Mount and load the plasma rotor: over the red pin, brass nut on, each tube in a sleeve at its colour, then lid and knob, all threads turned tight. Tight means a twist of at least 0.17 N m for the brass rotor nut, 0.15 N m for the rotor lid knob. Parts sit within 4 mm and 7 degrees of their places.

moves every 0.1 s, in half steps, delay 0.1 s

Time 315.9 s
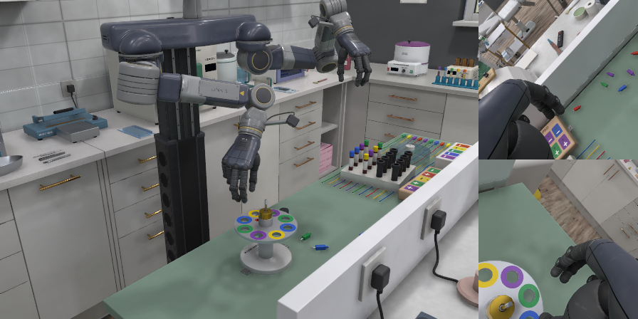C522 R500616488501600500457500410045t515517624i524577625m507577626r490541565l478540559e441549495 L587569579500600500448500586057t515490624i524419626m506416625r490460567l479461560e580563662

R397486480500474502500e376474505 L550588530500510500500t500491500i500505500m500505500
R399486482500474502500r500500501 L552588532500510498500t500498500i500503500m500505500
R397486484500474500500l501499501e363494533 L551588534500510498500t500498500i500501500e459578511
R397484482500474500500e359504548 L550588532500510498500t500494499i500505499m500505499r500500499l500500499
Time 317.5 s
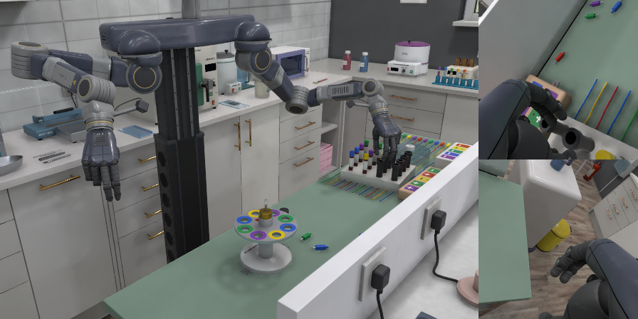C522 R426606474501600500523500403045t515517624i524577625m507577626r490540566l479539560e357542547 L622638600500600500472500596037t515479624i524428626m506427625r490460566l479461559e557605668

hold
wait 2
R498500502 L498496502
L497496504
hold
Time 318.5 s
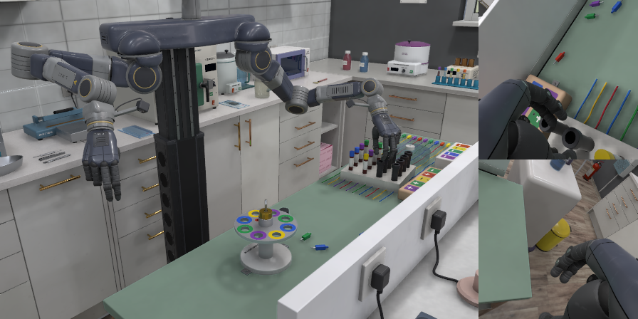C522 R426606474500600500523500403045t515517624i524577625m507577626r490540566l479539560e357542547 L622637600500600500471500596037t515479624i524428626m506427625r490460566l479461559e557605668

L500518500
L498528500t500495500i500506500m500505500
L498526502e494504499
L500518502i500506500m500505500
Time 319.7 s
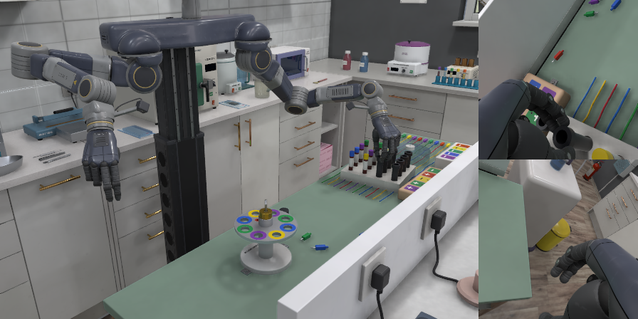C522 R426606474500600500523500403045t515517624i524577625m507577626r490540566l479539560e357542547 L622636599500600500471500596021t515474625i524438626m507437625r490460565l479461559e557604668

L449458442t501490498r500500497l501500497e509496495
L437472427r500500497l501500498e507502489
L432480424i499507498l500500498e508508481
L432486424r500500497l500500498e511508474
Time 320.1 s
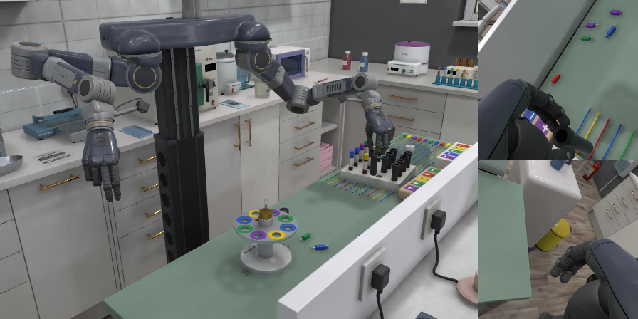C522 R426606474500600500523500403045t515517624i524577625m507577626r490540566l479539560e357542547 L609629584500600500471500596021t515473624i524438626m507437625r491460561l479461555e559605665

L432486424t501490498r500500497l500500498e514506470
L432484424l500499498e520502465
L432484424r499499498l500499498e523500461
L432484424t501489498e527498454
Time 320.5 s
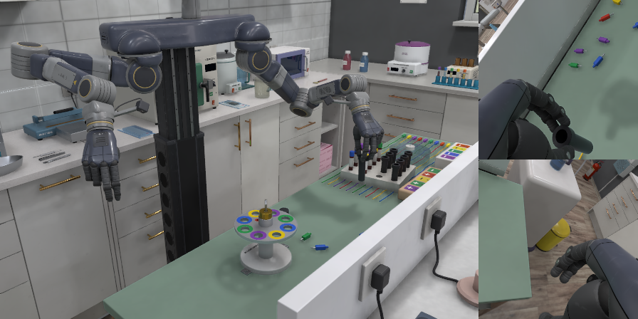C522 R426606474500600500523500403045t515517624i524577625m507577626r490540566l479539560e357542547 L594626566500600500471500596021t515473624i524438626m507437625r490460558l479460553e563605658

L434484423498500500500m499504499r500499498l500499498e528496446
L434484423t502489497r500499499e529492440
L432484424i499507498r500499499l500499499e530488434
L432484426
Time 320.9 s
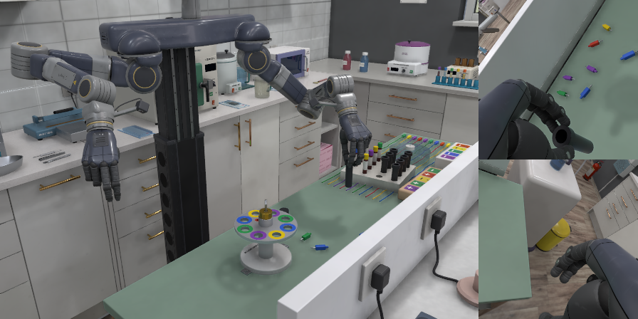C522 R426606474500600500523500403045t515517624i524577625m507577626r490540566l479539560e357542547 L579623548500600500471500596020t515473624i524438626m506437625r490459557l478459551e570604645

L432484426t501488497m500504498r500498499
L434482423i498508497
L434484423e515478411
L432484426t502488497e509474412
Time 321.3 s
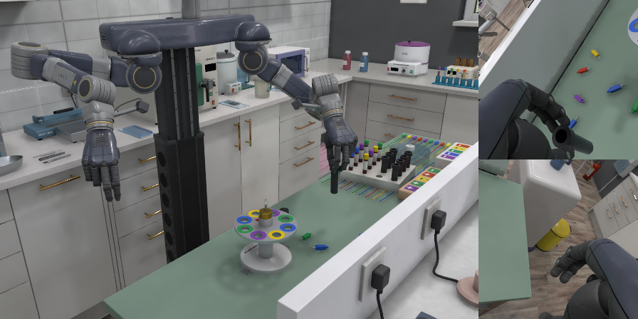C522 R426606474500600500523500403045t515517624i524577625m507577626r490540566l479539560e357542547 L564619531500600500471500596020t514473624i524438626m506438625r490457556l478458551e574600626

L432484426e501474409
L434484425e493474408
L434484425e485474407
L434484425e479472410
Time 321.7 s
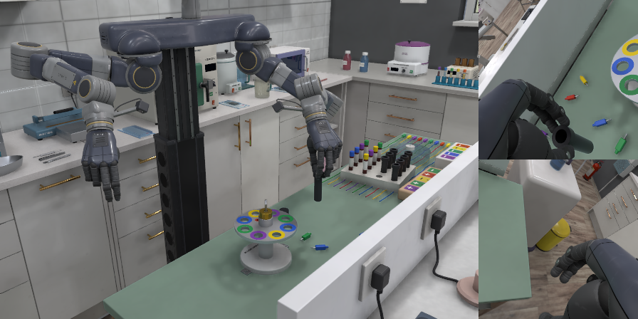C522 R426606474500600500523500403045t515517624i524577625m507577626r490540566l479539560e357542547 L549616513500600500471500596020t515473624i524438626m506438625r490457556l478458551e572594605

L434484425e471470413
L434482425e463468414
L434484425e458468419
L434484425e450466422
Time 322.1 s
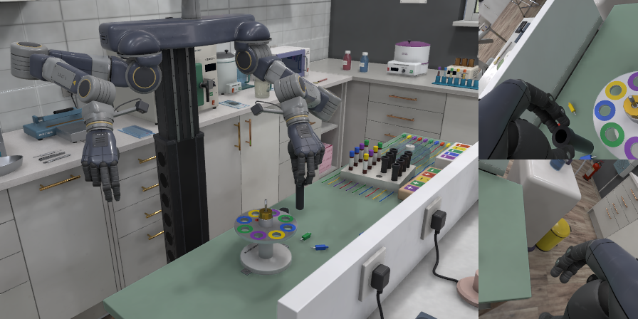C522 R426606474500600500523500403045t515517624i524577625m507577626r490540566l479539560e357542547 L534613495500600500471500596020t515473624i524438626m506438625r490457556l478458551e565586586

L431482430e445466426
L424482437e439468433
L423490449e439474443
L429502464
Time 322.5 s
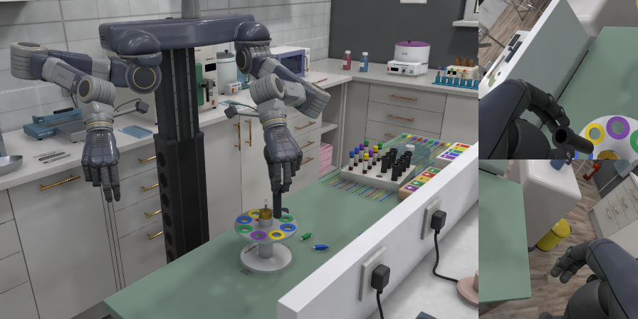C522 R426606474500600500523500403045t515517624i524577625m507577626r490540566l479539560e357542547 L517610480500600500471500596020t515473624i524438626m506438625r490457556l478458551e551579570

L447514480
L473524493
L492526501
hold
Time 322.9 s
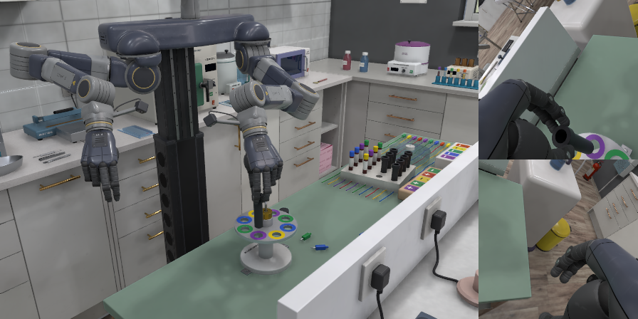C522 R426606474500600500523500403045t515517624i524577625m507577626r490540566l479539560e357542547 L509614477500600500471500596020t515473624i524438626m506438625r490457556l478458551e545580567

L500502504
L500498502t500488497
hold
L500504502500500502500
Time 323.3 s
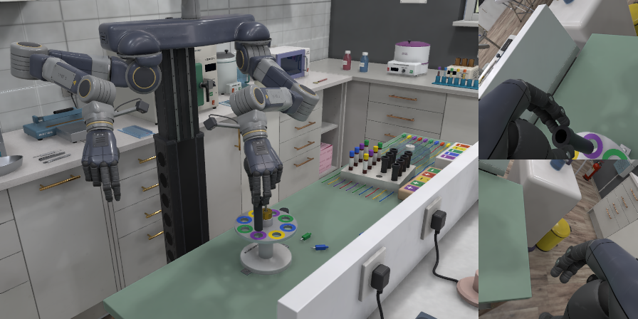C522 R426606474500600500523500403045t515517624i524577625m507577626r490540566l479539560e357542547 L509615477500600500471500596020t514473624i524438626m506437625r490457556l478458551e545581567

L502516500499500504500
L504528498499500504500
L504536500
L500546502
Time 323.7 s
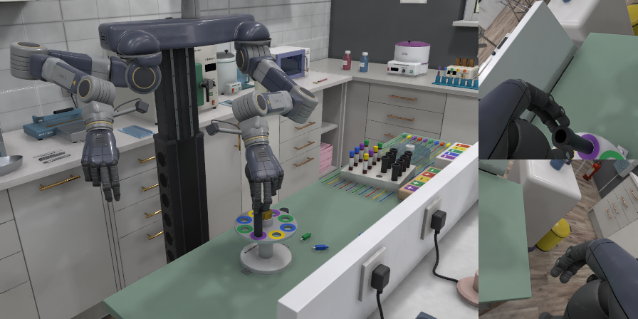C522 R426606474500600500523500403045t515517624i524577625m507577626r490540566l479539560e357542547 L510621476498600499471500596020t514473624i524438626m506437625r490457556l478458551e545584569

L499562504e495524509
L499564504e497522510
L502552504498500500500
L502532504t501493499i499504499m500502499
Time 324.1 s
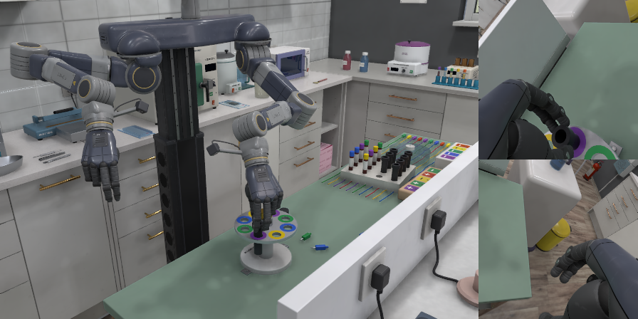C522 R426606474500600500523500403045t515517624i524577625m507577626r490540566l479539560e357542547 L510634476498600499471500596020t514473624i524438626m506437625r490457556l478458551e544589571

L500516504t500499500i500501500m500501500
Lt500501500i500499500m500499500
Lt500502500i500497500m500497500
Lt500503500i500496500m500496500
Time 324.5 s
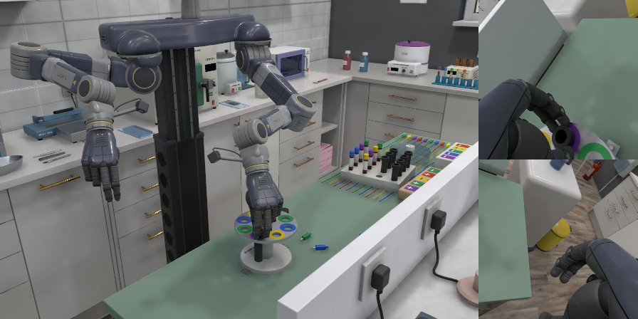C522 R426606474500600500523500403045t515517624i524577625m507577626r490540566l479539560e357542547 L510636476498600499471501596024t513475624i524437626m506436625r490457556l478458551e544590571

Lt501505500i500491500m500493500r500501502l500501501
Lt501503500i500493500r500502504l500501504
Lt501501500r500503505l500501503
Li500499500r500501506l501501505
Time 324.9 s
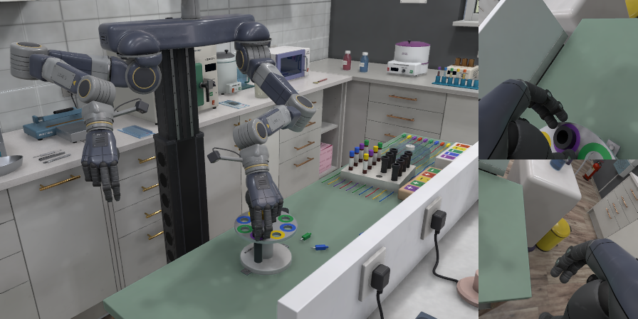C522 R426606474500600500523500403045t515517624i524577625m507577626r490540566l479539560e357542547 L510636476498600499471501596035t514478624i524428626m506429625r490459560l478460554e544590571

L502498504r500501504l500500503
Lm501500500r500500504l500500503
Ll500500502
Lr500500502
hold
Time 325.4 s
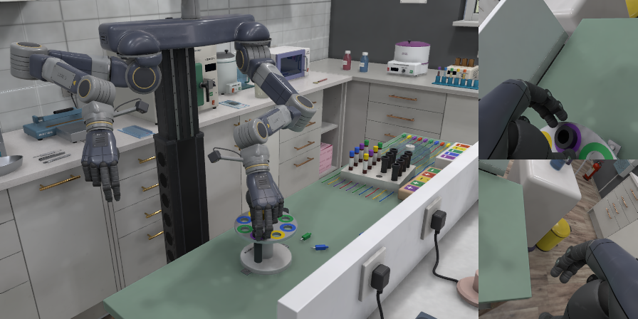C522 R426606474500600500523500403045t515517624i524577625m507577626r490540566l479539560e357542547 L510636476498600499471501596034t514478624i524428626m507429625r490460565l478460558e544590571

L500496504l500500501
L500470504
L503438506502500500500l501501501
L512414515502500498500
L523406525t501501500i500499500m500498500e528464499
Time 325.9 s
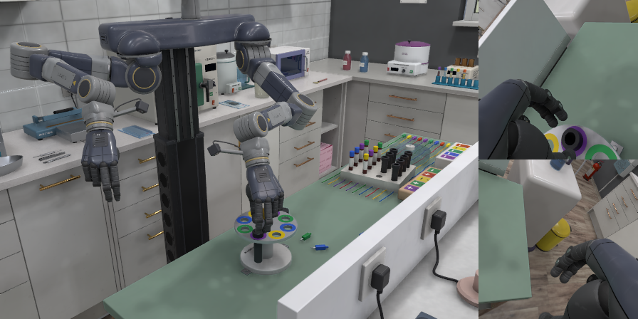C522 R426606474500600500523500403045t515517624i524577625m507577626r490540566l479539560e357542547 L510627477498600499472500596034t514478624i524428626m507429625r490460566l479461559e546586570

L544422543502500498500e546472516
L562446559e557492535
L573476570e563512555
L580498575
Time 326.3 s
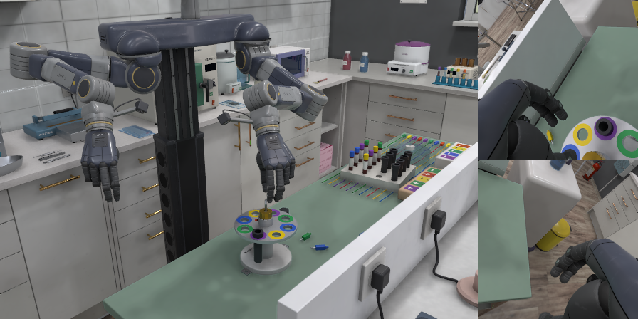C522 R426606474500600500523500403045t515517624i524577625m507577626r490540566l479539560e357542547 L521612487499600500471500596037t515479624i524427626m507427625r490460566l479461559e558584578

L578510577
L576514575
L578516575e543526583
L578516575e537522586
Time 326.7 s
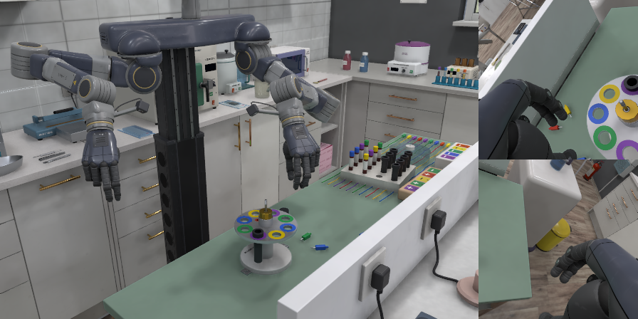C522 R426606474500600500523500403045t515517624i524577625m507577626r490540566l479539560e357542547 L539615503499600500471500596037t515479624i524427626m507427625r490460566l479461559e569591596

L578516575e527526587
L578516575e519526586
L578514575e513522587
L578514575e507520586
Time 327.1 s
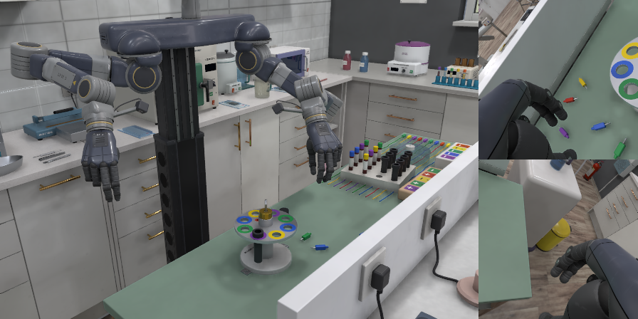C522 R426606474500600500523500403045t515517624i524577625m507577626r490540566l479539560e357542547 L556618520499600500472500596037t515479624i524427626m507427625r490460566l479461559e574597617

L576514575e498520585
L576514573e494516581
L578514573500500498500e489512576
L578516575e487512572
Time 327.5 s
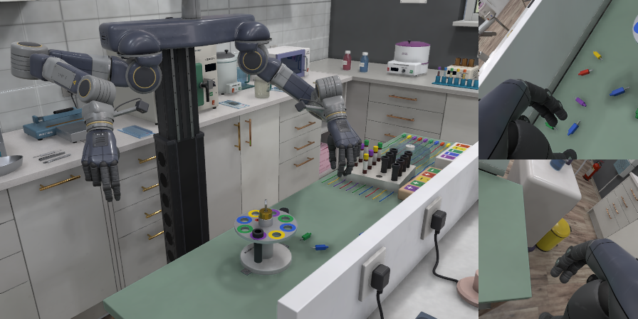C522 R426606474500600500523500403045t515517624i524577625m507577626r490540566l479539560e357542547 L574622536499600500472500596037t515479624i524427626m507427625r490460566l479461559e573601635

R500498502 L578516575e484510564
L578516573e483506559
L578514573
L578514575
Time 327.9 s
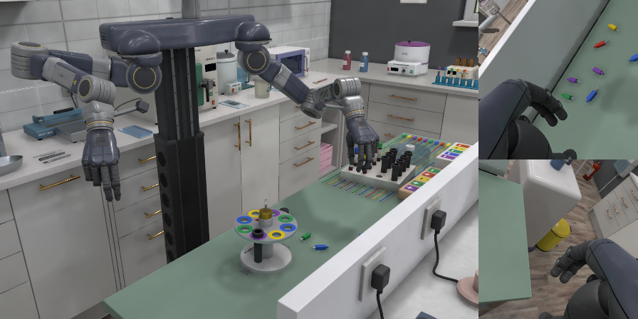C522 R426606474500600500523500403045t515517624i524577625m507577626r490540566l479539560e357542547 L591625552500600500472500596037t515479624i524427626m507427625r490460566l479461559e569603649

L576514575
L576514573
L576516573e495488529
L578514573e501484526
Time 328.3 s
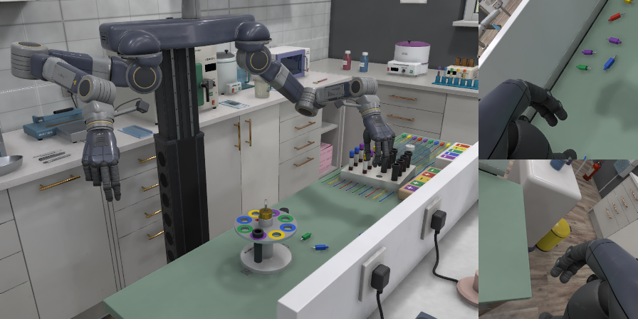C522 R426606474500600500523500403045t515517624i524577625m507577626r490540566l479539560e357542547 L609629568500600500472500596037t515479624i524427626m507427625r490460566l479461559e566603657

L578514575e502486518
L576514573e505486511
L569514566e509484507
L559514557e510486503
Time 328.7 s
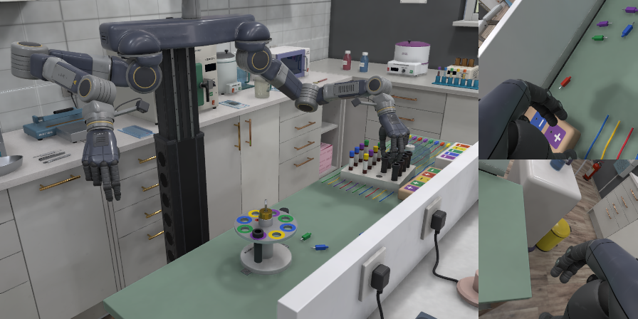C522 R426606474500600500523500403045t515517624i524577625m507577626r490540566l479539560e357542547 L626632584499600500472500596037t515479624i524427626m507427625r490460566l479461559e566600661

L539518540
L519526520
L505518507
L498506502
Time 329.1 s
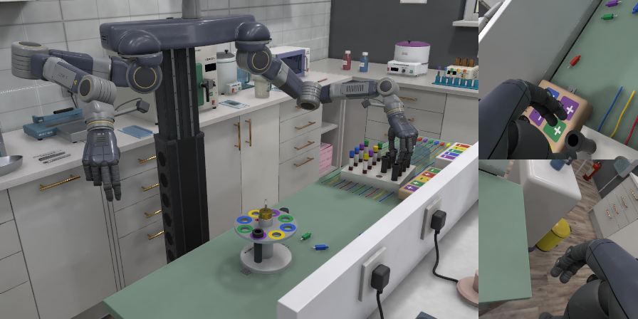C522 R426606474500600500523500403045t515517624i524577625m507577626r490540566l479539560e357542547 L634637592499600500472500596037t515479624i524427626m507427625r490460566l479461559e567599660

hold
L498498502
hold
hold
L498498500
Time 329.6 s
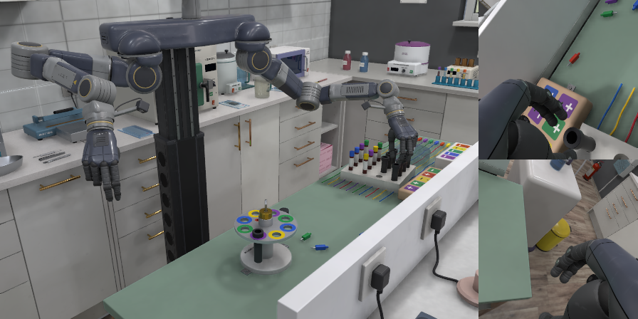C522 R426606474500600500523500403045t515517624i524577625m507577626r490540566l479539560e357542547 L634637592500600500472500596037t515479624i524427626m507427625r490460566l479461559e567599660

hold
hold
L498500500
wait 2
L496514502
L496526502t500495500i500506500m500504500
L498528502i500507500m500505500
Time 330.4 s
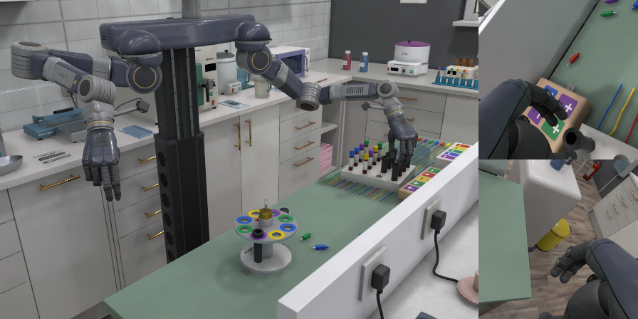C522 R426606474500600500523500403045t515517624i524577625m507577626r490540566l479539560e357542547 L633640592500600500472500596037t515479624i524428626m507427625r490460566l479461559e566601660

L498522500t500495500i500507500m500505500
L498512500t500495500i500507499m500505500
Li500507499m500505500
Lt500501500i500502500m500505500
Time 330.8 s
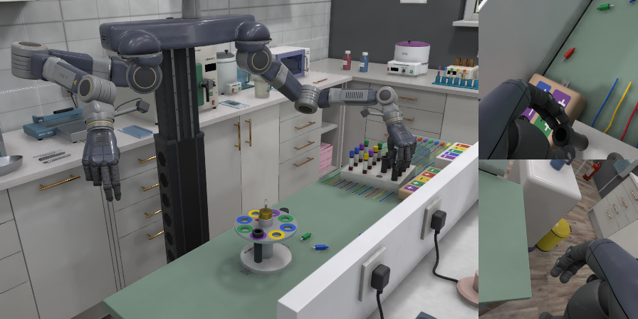C522 R426606474500600500523500403045t515517624i524577625m507577626r490540566l479539560e357542547 L633644591500600500472500596024t515473625i524436626m507434625r490460566l479461559e565602659

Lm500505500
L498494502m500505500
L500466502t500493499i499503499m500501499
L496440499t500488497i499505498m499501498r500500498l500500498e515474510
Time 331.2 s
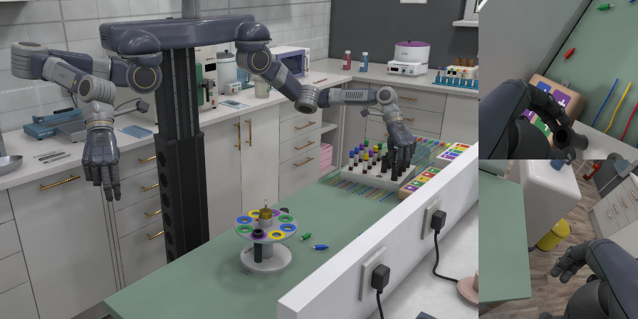C522 R426606474500600500523500403045t515517624i524577625m507577626r490540566l479539560e357542547 L633643592500600500472500596023t515476625i524437626m507439626r490460566l479461559e566601660

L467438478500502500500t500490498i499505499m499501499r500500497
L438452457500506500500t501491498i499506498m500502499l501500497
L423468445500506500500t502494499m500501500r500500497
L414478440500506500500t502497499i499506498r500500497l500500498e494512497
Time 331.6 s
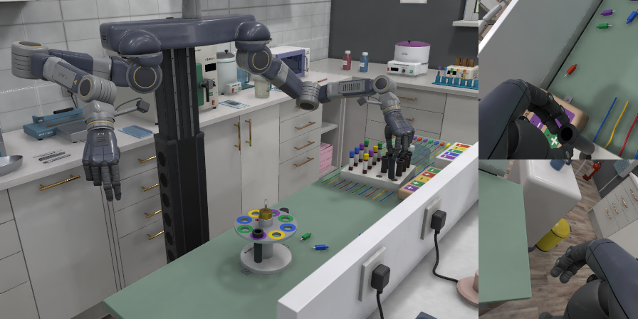C522 R426606474500600500523500403045t515517624i524577625m507577626r490540566l479539560e357542547 L624631585500600500474500597017t514470624i524437626m506440624r491460563l479461557e566600661

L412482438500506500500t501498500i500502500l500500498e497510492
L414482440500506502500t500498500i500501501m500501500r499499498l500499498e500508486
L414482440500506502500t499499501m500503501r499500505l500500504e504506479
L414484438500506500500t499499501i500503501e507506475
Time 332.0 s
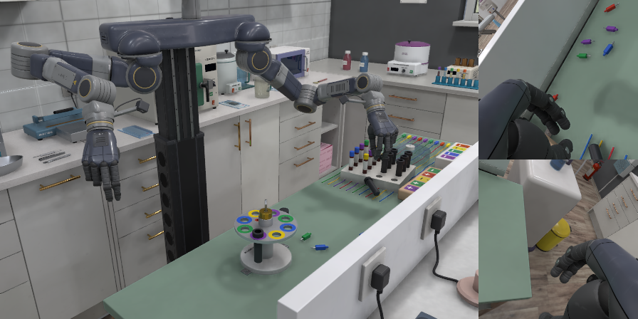C522 R426606474500600500523500403045t515517624i524577625m507577626r490540566l479539560e357542547 L605627571500600500478500598010t516466623i523442625m506440624r490460560l479460555e565602658

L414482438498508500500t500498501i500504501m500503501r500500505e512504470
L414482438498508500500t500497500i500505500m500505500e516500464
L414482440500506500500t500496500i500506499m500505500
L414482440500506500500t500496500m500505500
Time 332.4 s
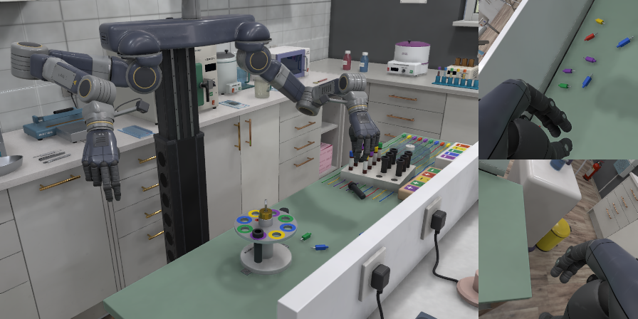C522 R426606474500600500523500403045t515517624i524577625m507577626r490540566l479539560e357542547 L586623557500600500484500599003t515464624i523447626m506445625r490460566l479461559e569603650

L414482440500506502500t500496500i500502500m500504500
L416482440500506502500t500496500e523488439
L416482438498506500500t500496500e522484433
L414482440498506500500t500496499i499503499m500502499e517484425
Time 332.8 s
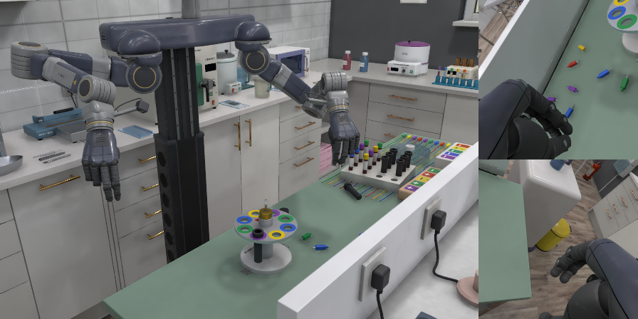C522 R426606474500600500523500403045t515517624i524577625m507577626r490540566l479539560e357542547 L567619543500600501488499599000t515460624i524449626m506449626r490460566l479461559e573600636

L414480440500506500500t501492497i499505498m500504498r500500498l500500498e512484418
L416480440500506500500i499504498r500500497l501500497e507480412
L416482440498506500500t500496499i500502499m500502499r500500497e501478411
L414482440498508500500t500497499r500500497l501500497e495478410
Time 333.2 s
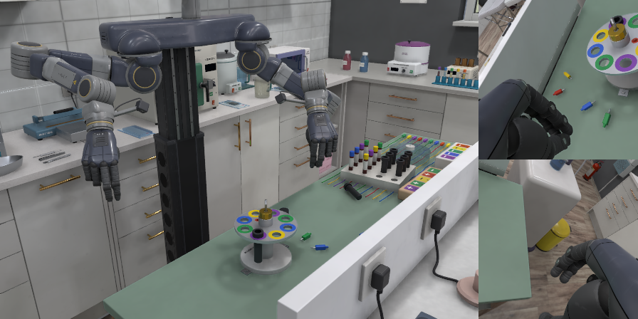C522 R426606474500600500523500403045t515517624i524577625m507577626r490540566l479539560e357542547 L548615528500600501493499600000t515458624i524450625m506450625r490460564l479461557e575596617

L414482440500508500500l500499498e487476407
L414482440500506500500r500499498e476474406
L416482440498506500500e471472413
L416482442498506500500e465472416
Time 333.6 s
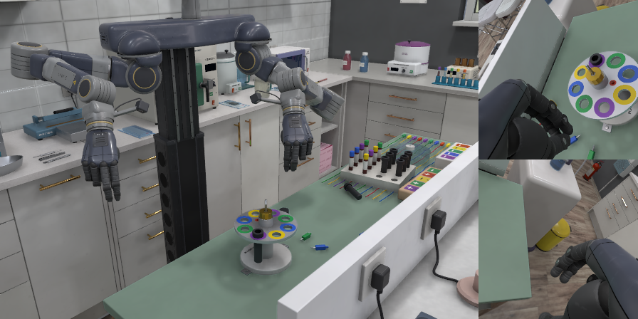C522 R426606474500600500523500403045t515517624i524577625m507577626r490540566l479539560e357542547 L528611514500600501498499600000t515459624i524450625m506450625r490460561l479460555e570590596

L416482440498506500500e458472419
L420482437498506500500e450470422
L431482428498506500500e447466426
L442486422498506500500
